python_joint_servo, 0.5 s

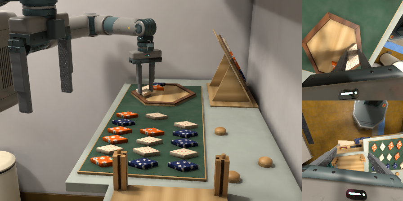R joints 120 46 -91 118 -62 98 -107, 475 -216 263, 0 0 -100, 0 100 0, 128. L joints 108 97 -106 121 -90 93 -21, 376 557 46, 0 0 -100, -71 -70 1, 40. Torso joints 588. Base. Camera 940 -812 500, -35 88 -32, 93 37 0
right.servo_j([2.091, 0.807, -1.596, 2.053, -1.086, 1.710, -1.866])
right.gripper.move(0.128)
left.servo_j([1.889, 1.686, -1.848, 2.116, -1.579, 1.624, -0.359])
left.gripper.move(0.040)
torso.move(0.588)
base.move(0.000, 0.000, 0.000)

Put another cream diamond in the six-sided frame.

left.servo_j([1.885, 1.689, -1.851, 2.119, -1.586, 1.618, -0.359])
left.gripper.move(0.030)
